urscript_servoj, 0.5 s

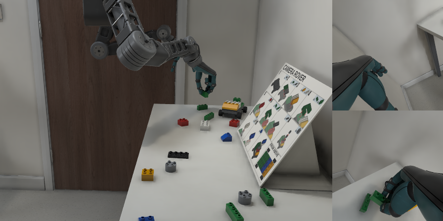R joints 19 50 -55 125 16 -65 50, 416 -141 93, -1 1 -100, 96 28 -1, 12, tips 15 31 125, 24 59 126, 6 58 126, -10 41 61. L joints -27 11 -4 139 1 -74 11, 360 232 121, 1 0 -100, -100 0 -1, 96, tips 15 12 123, 21 -106 124, 4 -106 125, -13 -107 122. Torso joints 384. Base. Camera 158 -1616 449, 6 96 -29, 100 -6 1
servoj([0.3283, 0.8760, -0.9575, 2.1776, 0.2874, -1.1304, 0.8691]) # right
rq_move(223) # right
set_thumb([0.015, 0.031, 0.125]) # right
set_index([0.024, 0.059, 0.126]) # right
set_middle([0.006, 0.058, 0.126]) # right
set_ring([-0.010, 0.041, 0.061]) # right
servoj([-0.4776, 0.1899, -0.0625, 2.4266, 0.0197, -1.2896, 0.1933]) # left
rq_move(0) # left
set_thumb([0.015, 0.012, 0.123]) # left
set_index([0.021, -0.106, 0.124]) # left
set_middle([0.004, -0.106, 0.125]) # left
set_ring([-0.013, -0.107, 0.122]) # left
set_torso([0.384])
set_base([0.000, 0.000, 0.0000])

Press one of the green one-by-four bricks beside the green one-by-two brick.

servoj([0.4123, 0.6853, -0.8933, 1.9884, 0.1934, -1.3497, 1.0683]) # right
rq_move(255) # right
set_thumb([0.015, 0.038, 0.124]) # right
set_index([0.024, 0.056, 0.125]) # right
set_middle([0.006, 0.055, 0.125]) # right
servoj([-0.4769, 0.1900, -0.0621, 2.4251, 0.0207, -1.2886, 0.1931]) # left
set_base([0.000, 0.000, 0.0001])
